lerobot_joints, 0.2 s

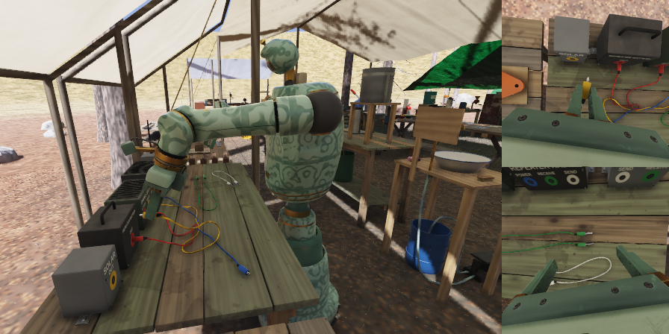R joints 22 72 -8 137 105 -107 68, 396 -324 182, 37 11 -92, 24 -97 -2, 110. L joints 116 72 -114 87 115 -71 25, 550 471 190, 39 -8 -92, -17 -99 1, 13. Torso joints 339. Base. Camera 427 1017 447, -19 -94 -29, -98 20 -1
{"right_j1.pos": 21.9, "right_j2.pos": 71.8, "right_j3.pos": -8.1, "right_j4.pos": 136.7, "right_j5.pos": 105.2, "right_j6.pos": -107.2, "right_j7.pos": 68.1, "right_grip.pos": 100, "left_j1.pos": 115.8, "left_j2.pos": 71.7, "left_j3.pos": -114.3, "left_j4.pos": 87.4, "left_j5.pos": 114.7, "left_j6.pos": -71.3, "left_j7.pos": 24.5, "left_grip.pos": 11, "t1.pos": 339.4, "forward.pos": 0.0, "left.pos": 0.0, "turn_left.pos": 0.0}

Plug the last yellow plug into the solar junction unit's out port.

{"right_j1.pos": 21.9, "right_j2.pos": 71.8, "right_j3.pos": -8.2, "right_j4.pos": 136.7, "right_j5.pos": 105.1, "right_j6.pos": -107.2, "right_j7.pos": 68.1, "right_grip.pos": 100, "left_j1.pos": 108.2, "left_j2.pos": 70.2, "left_j3.pos": -114.6, "left_j4.pos": 79.0, "left_j5.pos": 112.6, "left_j6.pos": -62.9, "left_j7.pos": 19.6, "left_grip.pos": 0, "t1.pos": 339.4, "forward.pos": 0.0, "left.pos": 0.0, "turn_left.pos": 0.0}
